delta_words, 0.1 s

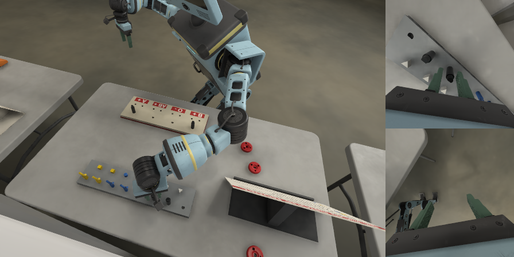R -369 606 1128, 0 100 0, -61 0 79, 80. L -110 735 242, 0 100 -1, -97 -1 -25, 32. Base. Camera 788, 4 79 62, 100 -6 0

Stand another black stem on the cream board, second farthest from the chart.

L right 0 close 32 B500500500
